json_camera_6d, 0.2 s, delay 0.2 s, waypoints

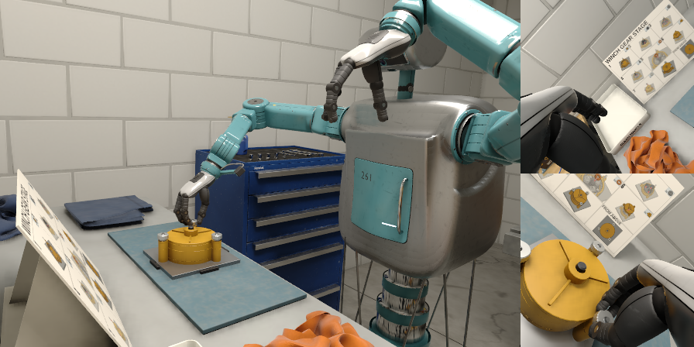R -186 132 1089, -3 98 17, -82 7 -57, 16, tips 15 31 124, 21 60 125, 4 64 125. L 160 -98 642, -4 98 18, 87 -5 49, 96, tips 15 12 123, 21 -106 124, 4 -106 125. Base. Camera 1226, 4 -98 -18
{"right": {"position": [-0.186, 0.132, 1.089], "rotation": [0.569, 0.159, -0.807, -0.822, 0.072, -0.565], "gripper": 0.016, "thumb": [0.015, 0.031, 0.124], "index": [0.021, 0.060, 0.125], "middle": [0.004, 0.064, 0.125]}, "left": {"position": [0.160, -0.098, 0.642], "rotation": [-0.487, -0.178, 0.855, 0.872, -0.054, 0.486], "gripper": 0.096, "thumb": [0.015, 0.012, 0.123], "index": [0.021, -0.106, 0.124], "middle": [0.004, -0.106, 0.125]}, "base": [0.000, 0.000, 0.000]}

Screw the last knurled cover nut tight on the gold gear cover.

{"right": {"position": [-0.190, 0.130, 1.093], "rotation": [0.472, 0.177, -0.864, -0.881, 0.055, -0.470], "gripper": 0.001, "thumb": [0.020, 0.069, 0.106], "index": [0.020, 0.040, 0.115], "middle": [0.004, 0.048, 0.118]}, "left": {"position": [0.160, -0.097, 0.643], "rotation": [-0.488, -0.176, 0.855, 0.872, -0.055, 0.487], "gripper": 0.096, "thumb": [0.015, 0.012, 0.123], "index": [0.021, -0.106, 0.124], "middle": [0.004, -0.106, 0.125]}, "base": [0.000, 0.000, 0.000]}
